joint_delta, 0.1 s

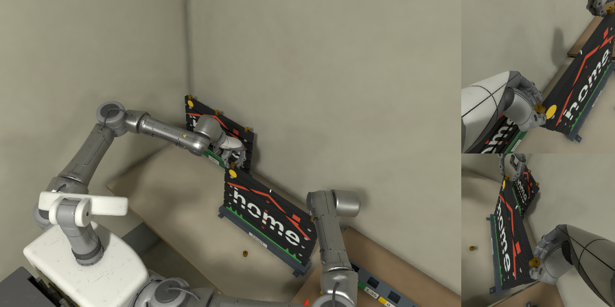R joints 84 90 -74 105 109 -54 -7, 642 -401 330, 0 -1 -100, 78 62 -1, 26, tips 15 29 134, 25 71 135, 7 72 135, -11 43 71. L joints 98 44 -80 102 75 -61 54, 688 -25 330, -1 1 -100, -85 53 2, 23, tips 15 -31 133, 26 -70 135, 6 -70 134, -11 -45 64. Torso joints 701. Base. Camera -131 -519 1270, 62 39 -68, 56 -83 4

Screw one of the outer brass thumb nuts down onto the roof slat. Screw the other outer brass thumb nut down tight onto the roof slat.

R467436573355679348133499t500500500i500499500m500500500r500500500 L535459460509428361815501t500501501i500499501m500499501r500501502 T502 B500500500
